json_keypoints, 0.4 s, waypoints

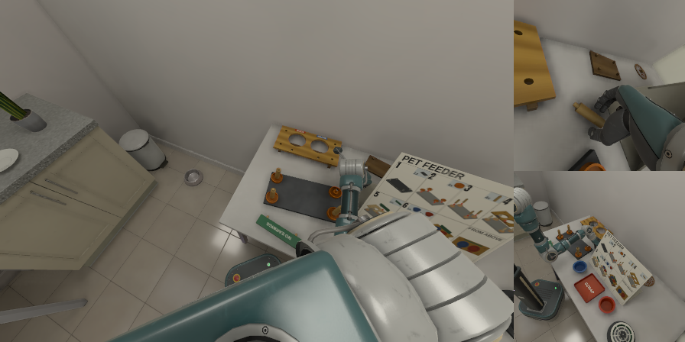R 295 -548 18, -3 0 -100, -3 -100 0, 38, tips 15 20 125, 24 73 125, 7 73 126, -10 41 66, -21 39 59. Base. Camera 114 -28 726, 47 -17 -86, -35 -94 0
{"arm": {"points": [298.0, -548.3, 138.1, 295.5, -519.0, 18.2, 293.7, -577.3, 18.2], "thumb": [14.9, 19.8, 124.8], "index": [23.6, 73.2, 125.5], "middle": [6.7, 73.1, 125.6], "ring": [-9.9, 40.6, 65.8], "little": [-21.0, 38.8, 59.3]}, "base": [0.0, 0.0, 0.000]}

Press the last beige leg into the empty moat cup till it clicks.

{"arm": {"points": [335.9, -550.4, 134.0, 307.9, -519.7, 17.8, 305.4, -577.7, 17.6], "thumb": [15.1, 20.1, 124.8], "index": [23.5, 73.2, 125.5], "middle": [6.6, 72.6, 125.6], "ring": [-9.9, 40.6, 65.7], "little": [-20.7, 38.9, 59.2]}, "base": [-0.1, -0.1, 0.000]}
